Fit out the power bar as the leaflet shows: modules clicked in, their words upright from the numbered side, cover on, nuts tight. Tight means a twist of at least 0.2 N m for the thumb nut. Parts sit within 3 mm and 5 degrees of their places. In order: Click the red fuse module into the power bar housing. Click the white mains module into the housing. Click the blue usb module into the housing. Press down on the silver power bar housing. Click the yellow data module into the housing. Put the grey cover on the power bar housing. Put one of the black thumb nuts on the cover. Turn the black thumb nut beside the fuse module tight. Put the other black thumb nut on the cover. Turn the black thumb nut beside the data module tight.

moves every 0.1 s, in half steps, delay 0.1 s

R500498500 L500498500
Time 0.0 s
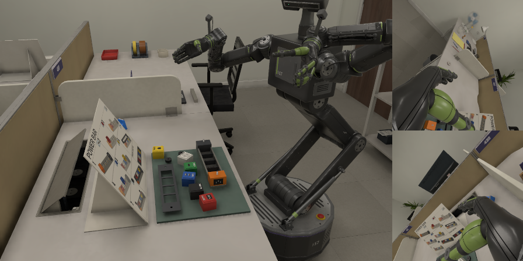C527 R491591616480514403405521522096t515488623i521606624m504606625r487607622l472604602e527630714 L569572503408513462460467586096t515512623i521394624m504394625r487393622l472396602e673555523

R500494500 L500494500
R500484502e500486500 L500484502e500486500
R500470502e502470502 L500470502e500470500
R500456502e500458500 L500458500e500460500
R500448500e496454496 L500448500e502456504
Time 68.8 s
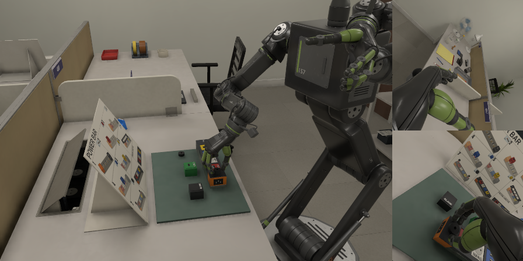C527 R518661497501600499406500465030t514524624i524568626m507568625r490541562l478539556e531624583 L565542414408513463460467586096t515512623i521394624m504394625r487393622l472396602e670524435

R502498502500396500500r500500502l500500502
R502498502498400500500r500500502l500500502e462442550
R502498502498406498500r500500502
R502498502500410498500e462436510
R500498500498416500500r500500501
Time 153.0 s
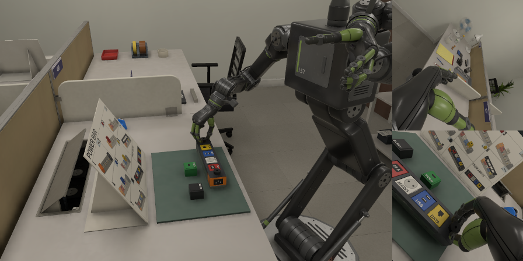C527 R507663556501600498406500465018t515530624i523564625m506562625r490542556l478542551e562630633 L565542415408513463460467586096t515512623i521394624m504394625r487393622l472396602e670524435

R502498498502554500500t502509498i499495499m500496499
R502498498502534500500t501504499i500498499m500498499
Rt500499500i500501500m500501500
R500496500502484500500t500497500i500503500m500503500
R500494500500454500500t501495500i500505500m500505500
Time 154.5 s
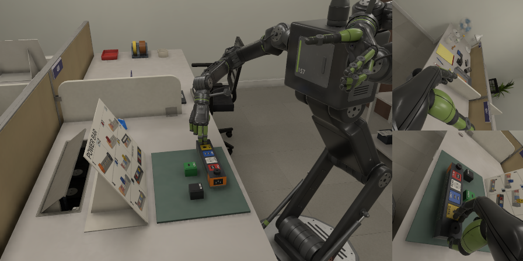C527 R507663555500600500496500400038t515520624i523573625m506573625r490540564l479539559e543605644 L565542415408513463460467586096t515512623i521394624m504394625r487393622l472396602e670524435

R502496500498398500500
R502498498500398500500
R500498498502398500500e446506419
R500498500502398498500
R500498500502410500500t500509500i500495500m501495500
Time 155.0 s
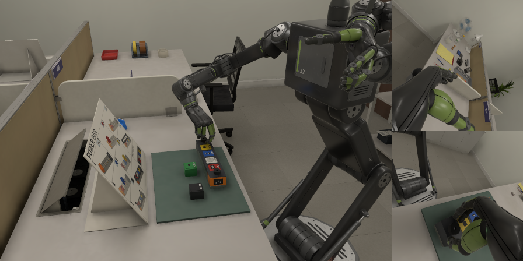C527 R507663555500600499579499439038t515520624i523573625m506573625r490540566l479539559e531610626 L565542415408513463460467586096t515512623i521394624m504394625r487393622l472396602e670524435

R502502500502426500500
R502502502502452500500t500504500i500495500
R502500502502480500500t500503500i500495500m500495500
Rt500497500i500495500m500495500
R500498502t500501500i500499500m499500500
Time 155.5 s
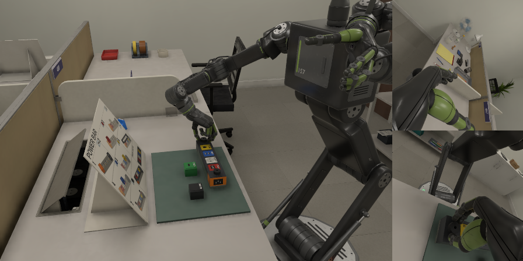C527 R507663555500600499600500492026t515527624i523567625m507568625r490540566l479539559e524610613 L565542415408513463460467586096t515512623i521394624m504394625r487393622l472396602e670524435

Rt501506499i500499499m500499499r500500498l500500499
Rt501515497i499495498m499495498r500500497l500500497
Rt502516496i499493498m500493498l501500497
R502498502500510500500r500500497
R504498500500536502500i499492498r500500497l501501498e509496528
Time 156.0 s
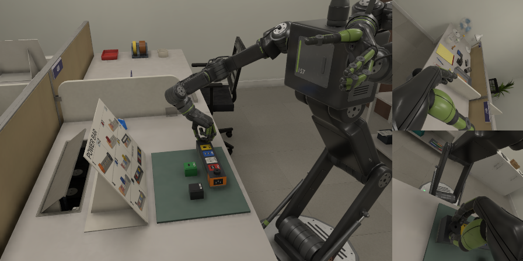C527 R507663555500600499600500492019t515530624i523565625m506563624r490540563l479540557e524610613 L565542415408513463460467586096t515512623i521394624m504394625r487393622l472396602e670524435

R504498500500566502500t502514496m500495498l500500498
R504498502498590500500r500500497l500500498
R502498502498606500500m500496499l500500498
R502498502498612500500r500501497l500501498
R502498500498610500500
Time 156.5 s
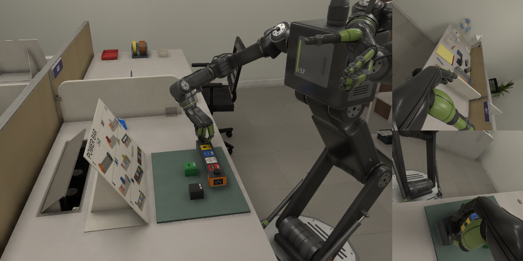C527 R507663555500600500573500432018t514530624i523564625m506563624r490540560l479540554e532609628 L565542415408513463460467586096t515512623i521394624m504394625r487393622l472396602e670524435

R502498500498602500500e544468572
R502498500498596500500r500501498l500501498
R502498500498586502500
R502498500498570502500
R502496498498542500500t504514496i499494498r499501499
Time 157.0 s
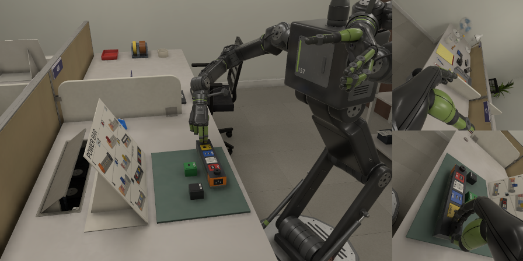C527 R507663555500600499488500401018t514530624i524564625m507563625r490542557l478541551e543602645 L565542415408513463460467586096t515512623i521394624m504394625r487393622l472396602e670524435

R502496498500516500500
hold
Rt506513497i499494499m499495498r500501500
hold
R500498498
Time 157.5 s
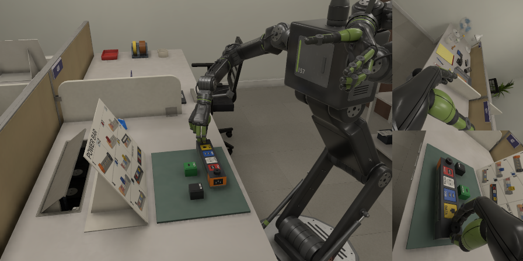C527 R507663555501600499470499405019t513530624i523564625m506563625r490542556l478542551e544602646 L565542415408513463460467586096t515512623i521394624m504394625r487393622l472396602e670524435

Rt506516495i499493498m500494498
R500500496t507527489i498488495m500490495r500500501l500500501
R500500496500502500500t507533485i498484494m500487494
R500498498498510500500t507534485r499500500
R500496496498522500500t508538482i497481493m499485493r500500499
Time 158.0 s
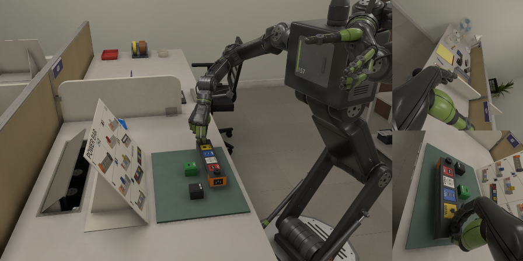C527 R507663555501600499469499405017t514530624i524563625m506561624r490543557l478542551e544602646 L565542415408513463460467586096t515512623i521394624m504394625r487393622l472396602e670524435

R500496496500528502500l500500499
R500498496500532502500t509535484i497483494m499487494
R500498496500534500500t509531487i497485495m500490495
R500498496500536500500t509527490i498487496m500492497
R500498496500538500500t509524491i497489496m500493497
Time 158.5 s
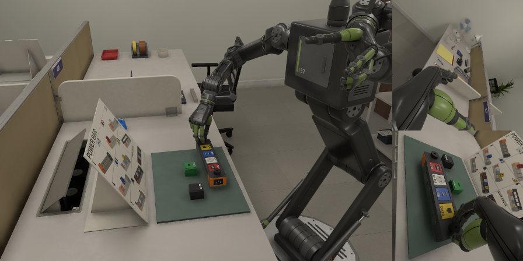C527 R507663555501600499446499416016t512531624i524562625m505561624r490543556l478542551e547605647 L565542415408513463460467586096t515512623i521394624m504394625r487393622l472396602e670524435

R500498498500538500500t509521493i498490497m500494498
R500498498500536502500t509518494i498491497m500495498
R498498498500534502500t509517495i498492497m501496498
R498498498500532500500
R500498498500528500500t510519494i498491497m500495498
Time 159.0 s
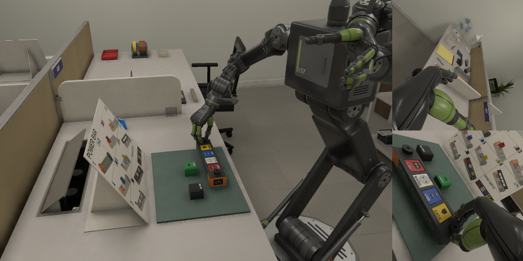C527 R507663555501600498421499438017t512530624i524563625m506561624r490543556l478542551e550612644 L565542415408513463460467586096t515512623i521394624m504394625r487393622l472396602e670524435

R500498498500518500500t511524492i498489497m499492497l501500500
Rt511529488i498486495m499489495
R498496498t511531487i498485495m500488495
Rt508530488i498486495
R498498498500502502500t508529488
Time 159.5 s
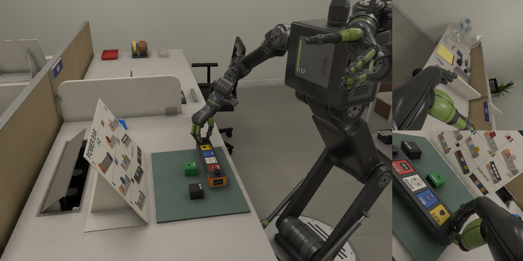C527 R507663555501600498414500449016t515531624i524562625m506562624r490543556l478542551e552616642 L565542415408513463460467586096t515512623i521394624m504394625r487393622l472396602e670524435

R498498498500514502500t507527489i497487495m499489495
R498498498500526500500t507525491i497489496m499491496
R498498498500536500500t508523492i497490497
R498498500502540500500t509522493m500492497
R498498500502540500500t509521493i498491497
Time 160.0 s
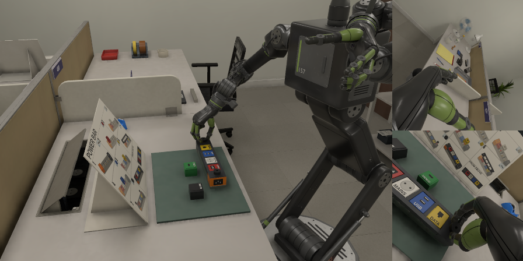C527 R507663555501600498405500467017t514530624i524562625m506563624r490543556l478542551e553621638 L565542415408513463460467586096t515512623i521394624m504394625r487393622l472396602e670524435

R498498500500536500500t509520493i498492497m500492497
R498498502500522502500t509519494
Ri498493498
Rt510522492i498492497m499491496
Rt510523492i498491497m499490496
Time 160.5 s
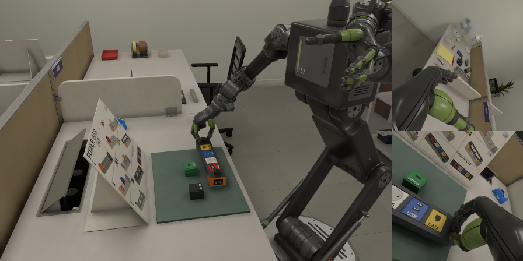C527 R507663555500600498401500486018t514530624i524562625m506563625r490543556l478542551e555627632 L565542415408513463460467586096t515512623i521394624m504394625r487393622l472396602e670524435

Rt508518494i498493498m500492497
Rt503507498i499497499m500497499
Rt500499500i500501500m501501500
Rt500497500i500503500m500503500
Rt501496500i500505500m500505500
Rt502491500i500511500m500510500r500498503l500499501
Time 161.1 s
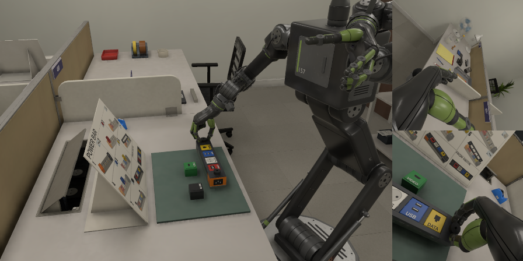C527 R507663555500600499401500487023t513527624i524564625m506565625r490543556l478542551e555627632 L565542415408513463460467586096t515512623i521394624m504394625r487393622l472396602e670524435

Rt502491500m500508500r500498506l501498505
Rt501495500i500506500r500498506l500499504
Rr500500503l500499503
Rt500501500r500500502l501498503
R500498500r500500502l501498503
R500486500
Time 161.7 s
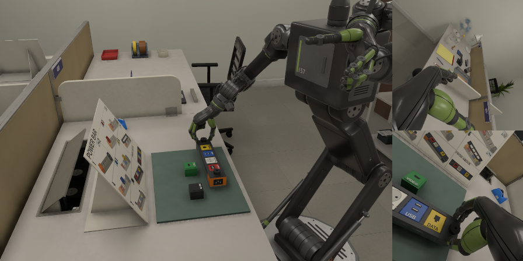C527 R507663555500600499401500487040t515519624i524574625m506574625r490541562l478539556e555627632 L565542415408513463460467586096t515512623i521394624m504394625r487393622l472396602e670524435

R500472502r500500502
R500452504r500500502l500500501e478486501
R500434506500496502500t500499500i500502500m500501500r500500502
R495432518501480514500l500501501
R490442535503466526500t500497500i500503500m500503500l500501501
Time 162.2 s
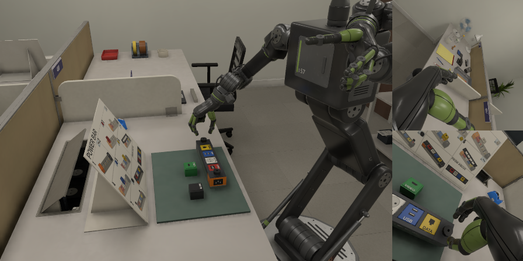C527 R507653555499600499401499486039t515520624i524574625m506574625r490540565l479538558e551625632 L565542415408513463460467586096t515512623i521394624m504394625r487393622l472396602e670524435

R488454545508456534500
R488462549510450538500t500496500i500503500m500504500
R488468545512454535500
R490472541512460531500
R490474535513464529500t500497500i500503500m500502500
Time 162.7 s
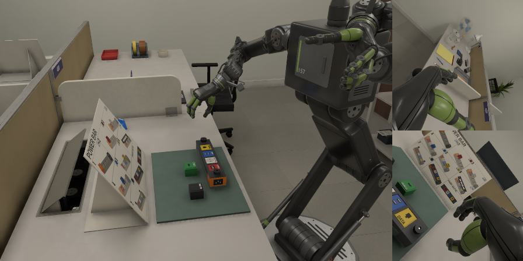C527 R502641567469595500419473448048t515516624i524578625m506579625r490540566l479539559e554597655 L565542415408513463461467586096t515512623i521394624m504394625r487393622l472396602e670524435

R491476528515464529500e462316498
R489478529517466527500e465336480
R488474539521466529500t500498500i500502500m500502500
R488472545526464535500
R486470549530464537500t500497500i500503500m500503500
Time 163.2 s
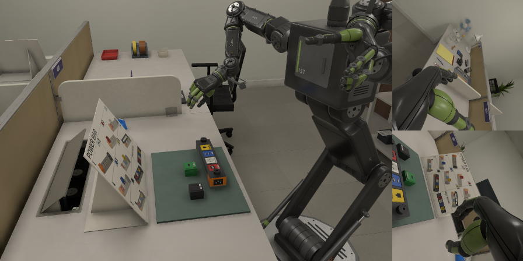C527 R498634577444583500450466421053t515513624i524581625m506581625r490540566l479539559e548554655 L565542415408513463460467586096t515512623i521394624m504394625r487393622l472396602e670524435

R486472545532466534500
R490476537527474527500m500502500
R491484524517484519500
R495490512511490511500
Re498490494
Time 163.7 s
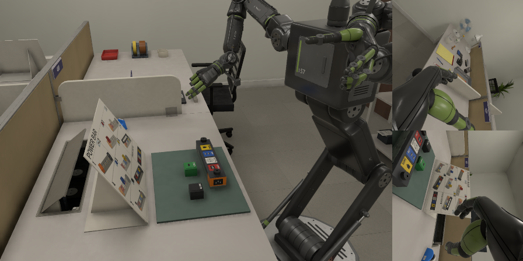C527 R495627588423564500482478404059t514510624i524584625m506584625r490540566l479539559e553539653 L565542415408513463460467586096t515512623i521394624m504394625r487393622l472396602e670524435

hold
hold
hold
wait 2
R500500496
hold
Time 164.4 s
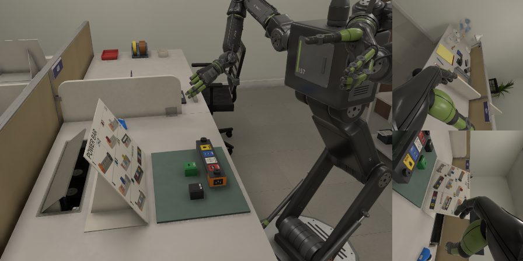C527 R494627588422562500484480403059t514510624i524584625m506584625r490540566l479539559e553538652 L565542415408513463460467586096t515512623i521394624m504394625r487393622l472396602e670524435

hold
hold
hold
hold
hold
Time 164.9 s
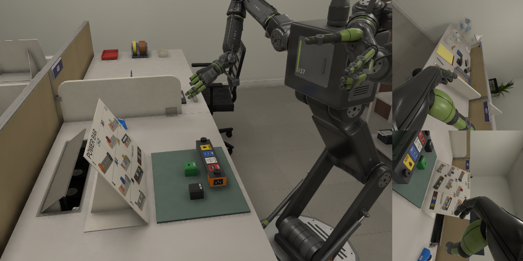C527 R494627588422562500484480403059t514510624i524584625m506584625r490540566l479539559e552538652 L565542415408513463460467586096t515512623i521394624m504394625r487393622l472396602e670524435

R500498500
hold
hold
hold
hold
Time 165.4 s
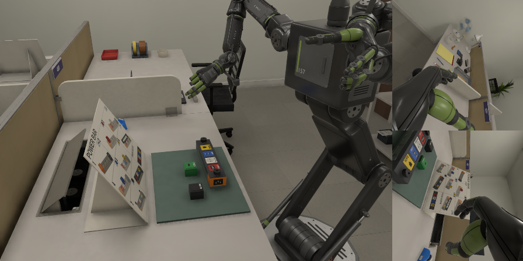C527 R494627588422562500484480403059t514510624i524584625m506584625r490540566l479539559e552538652 L565542415408513463460467586096t515512623i521394624m504394625r487393622l472396602e670524435

done
